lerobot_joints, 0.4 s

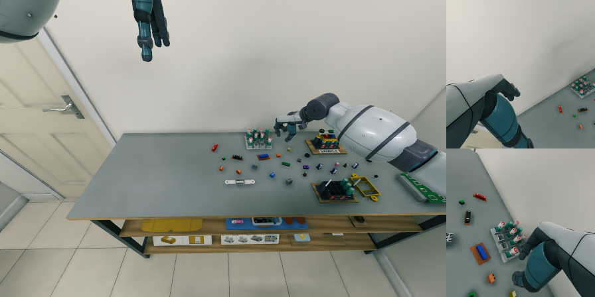R joints 77 54 -58 92 66 -57 -5, 809 -317 123, 7 -11 -99, 82 58 -1, 15, tips 21 33 153, 23 84 155, 9 54 92. L joints 111 42 -50 113 69 -111 57, 655 159 553, 0 1 -100, -100 0 0, 119, tips 21 14 152, 30 -130 154, 6 -130 154. Torso joints 496. Base. Camera 188 -1 646, 72 -1 -70, -2 -100 0
{"right_j1.pos": 76.8, "right_j2.pos": 53.9, "right_j3.pos": -57.7, "right_j4.pos": 92.0, "right_j5.pos": 65.8, "right_j6.pos": -57.1, "right_j7.pos": -4.7, "right_grip.pos": 13, "right_thumb_x.pos": 20.9, "right_thumb_y.pos": 33.0, "right_thumb_z.pos": 152.8, "right_index_x.pos": 22.7, "right_index_y.pos": 83.6, "right_index_z.pos": 154.7, "right_middle_x.pos": 8.8, "right_middle_y.pos": 54.1, "right_middle_z.pos": 92.4, "left_j1.pos": 110.8, "left_j2.pos": 42.1, "left_j3.pos": -50.1, "left_j4.pos": 113.1, "left_j5.pos": 69.0, "left_j6.pos": -111.4, "left_j7.pos": 57.3, "left_grip.pos": 100, "left_thumb_x.pos": 21.5, "left_thumb_y.pos": 13.6, "left_thumb_z.pos": 151.9, "left_index_x.pos": 29.9, "left_index_y.pos": -129.6, "left_index_z.pos": 153.6, "left_middle_x.pos": 5.8, "left_middle_y.pos": -130.1, "left_middle_z.pos": 154.5, "t1.pos": 495.6, "forward.pos": 0.0, "left.pos": 0.0, "turn_left.pos": 0.0}

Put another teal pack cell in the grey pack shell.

{"right_j1.pos": 79.5, "right_j2.pos": 46.5, "right_j3.pos": -58.0, "right_j4.pos": 82.9, "right_j5.pos": 70.2, "right_j6.pos": -57.2, "right_j7.pos": -15.4, "right_grip.pos": 13, "right_thumb_x.pos": 21.0, "right_thumb_y.pos": 32.7, "right_thumb_z.pos": 152.9, "right_index_x.pos": 22.4, "right_index_y.pos": 83.4, "right_index_z.pos": 154.7, "right_middle_x.pos": 8.8, "right_middle_y.pos": 54.4, "right_middle_z.pos": 91.7, "left_j1.pos": 110.9, "left_j2.pos": 42.1, "left_j3.pos": -50.1, "left_j4.pos": 113.2, "left_j5.pos": 69.1, "left_j6.pos": -111.4, "left_j7.pos": 57.4, "left_grip.pos": 100, "left_thumb_x.pos": 21.5, "left_thumb_y.pos": 13.6, "left_thumb_z.pos": 151.9, "left_index_x.pos": 29.9, "left_index_y.pos": -129.6, "left_index_z.pos": 153.6, "left_middle_x.pos": 5.8, "left_middle_y.pos": -130.1, "left_middle_z.pos": 154.5, "t1.pos": 495.6, "forward.pos": 0.0, "left.pos": 0.0, "turn_left.pos": 0.0}
